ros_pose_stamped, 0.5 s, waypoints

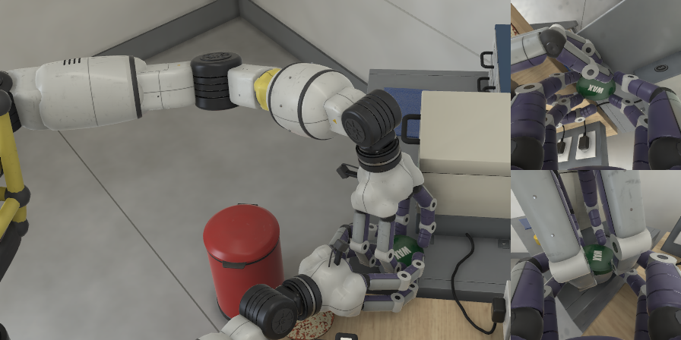R 938 240 48, 64 72 -27, 75 -66 0, 74, tips 29 -50 235, 29 50 235, -29 52 235, -29 -52 235. L 945 251 61, 19 -9 -98, 45 89 0, 70, tips 30 48 234, 29 -47 233, -29 -43 233, -29 44 233. Camera 1012 -825 1353, -23 68 -69, 97 22 -10
right_pose: {position: {x: 0.9378, y: 0.2401, z: 0.0480}, orientation: {x: -0.726, y: -0.329, z: -0.550, w: 0.247}}
right_gripper: {position: 0.0739}
right_thumb: {thumb_x: 0.0295, thumb_y: -0.0499, thumb_z: 0.2346}
right_index: {index_x: 0.0295, index_y: 0.0496, index_z: 0.2346}
right_middle: {middle_x: -0.0295, middle_y: 0.0523, middle_z: 0.2348}
right_ring: {ring_x: -0.0295, ring_y: -0.0521, ring_z: 0.2348}
left_pose: {position: {x: 0.9455, y: 0.2507, z: 0.0610}, orientation: {x: 0.229, y: 0.968, z: -0.024, w: 0.104}}
left_gripper: {position: 0.0698}
left_thumb: {thumb_x: 0.0296, thumb_y: 0.0483, thumb_z: 0.2338}
left_index: {index_x: 0.0295, index_y: -0.0470, index_z: 0.2332}
left_middle: {middle_x: -0.0295, middle_y: -0.0432, middle_z: 0.2334}
left_ring: {ring_x: -0.0295, ring_y: 0.0440, ring_z: 0.2334}

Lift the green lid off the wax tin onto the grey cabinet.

right_pose: {position: {x: 0.9380, y: 0.2398, z: 0.0472}, orientation: {x: -0.727, y: -0.328, z: -0.550, w: 0.248}}
right_gripper: {position: 0.1139}
right_thumb: {thumb_x: 0.0295, thumb_y: -0.0693, thumb_z: 0.2346}
right_index: {index_x: 0.0295, index_y: 0.0693, index_z: 0.2346}
right_middle: {middle_x: -0.0295, middle_y: 0.0558, middle_z: 0.2329}
right_ring: {ring_x: -0.0295, ring_y: -0.0555, ring_z: 0.2332}
left_pose: {position: {x: 0.9455, y: 0.2508, z: 0.0610}, orientation: {x: 0.229, y: 0.968, z: -0.024, w: 0.104}}
left_gripper: {position: 0.0547}
left_thumb: {thumb_x: 0.0296, thumb_y: 0.0413, thumb_z: 0.2318}
left_index: {index_x: 0.0295, index_y: -0.0351, index_z: 0.2312}
left_middle: {middle_x: -0.0295, middle_y: -0.0373, middle_z: 0.2322}
left_ring: {ring_x: -0.0295, ring_y: 0.0371, ring_z: 0.2323}
